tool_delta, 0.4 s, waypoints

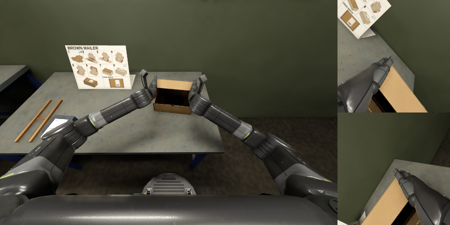R 75 430 502, -68 26 69, 73 35 59, 30, tips 57 104 74, 27 144 97, 5 153 101, -17 145 98, -40 122 86. L -11 431 514, 84 27 47, 54 -35 -77, 30, tips 56 -104 74, 27 -143 97, 5 -154 102, -17 -145 97, -39 -122 86. Base. Head 0 52. Camera 616, 0 80 59, 100 0 0

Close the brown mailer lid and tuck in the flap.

R464492493507498473499t498501500i500499501m500501500r499502497l500499501 L464509493492499527499t498499501i500500500r500500500l499500501 B500500500 E499500
